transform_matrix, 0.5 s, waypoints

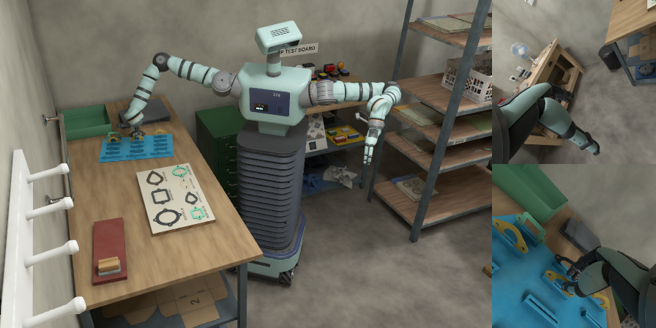R 166 -680 56, -11 -5 -99, -89 -44 12, 12, tips 12 26 105, 17 51 106, 3 52 105. L 322 458 224, 0 0 -100, -100 0 0, 81, tips 13 10 103, 18 -89 104, 3 -89 105. Base. Camera 1857 388 1126, -81 -23 -54, -28 96 1
right matrix: 0.443 -0.889 -0.111 0.166 -0.896 -0.440 -0.052 -0.680 -0.003 0.123 -0.992 0.056; gripper: 0.012; thumb: 0.012 0.026 0.105; index: 0.017 0.051 0.106; middle: 0.003 0.052 0.105
left matrix: -0.001 -1.000 -0.002 0.322 -1.000 0.001 0.002 0.458 -0.002 0.002 -1.000 0.224; gripper: 0.081; thumb: 0.013 0.010 0.103; index: 0.018 -0.089 0.104; middle: 0.003 -0.089 0.105
base: 0.000 0.000 0.000

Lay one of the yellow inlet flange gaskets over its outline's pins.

right matrix: 0.443 -0.889 -0.111 0.167 -0.896 -0.440 -0.052 -0.680 -0.003 0.122 -0.992 0.053; gripper: 0.001; thumb: 0.012 0.032 0.105; index: 0.017 0.042 0.105; middle: 0.003 0.047 0.105
left matrix: -0.001 -1.000 -0.002 0.322 -1.000 0.001 0.000 0.458 0.000 0.002 -1.000 0.224
